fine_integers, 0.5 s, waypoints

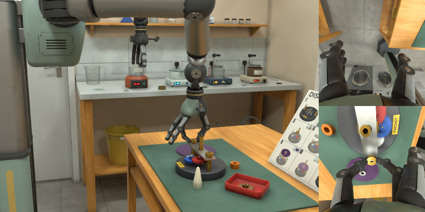R 494 -148 950, 0 0 -100, -100 3 0, 18, tips 0 -19 144, 23 89 140, 0 16 146, -23 88 140. L 441 429 1165, 0 0 -100, 0 -100 0, 126, tips 0 76 145, 23 -74 147, 0 -74 147, -23 -74 147. Base. Camera 59 -1200 1320, 27 94 -22, 96 -28 1
49420,-14806,95009,21792,-22568,6,1754,0,-1884,14449,2303,8862,14015,0,1640,14565,-2303,8805,13984,44098,42922,116511,31399,0,-34,12610,0,7574,14486,2303,-7409,14653,0,-7409,14653,-2303,-7409,14653,0,0,0

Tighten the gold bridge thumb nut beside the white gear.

49349,-14643,95098,7234,-30506,-18,273,0,-54,13701,2303,8119,14373,0,-812,13464,-2303,7807,14467,44061,42965,116508,31407,1,-13,12610,0,7574,14486,2303,-7410,14652,0,-7410,14652,-2303,-7410,14652,-2,3,1
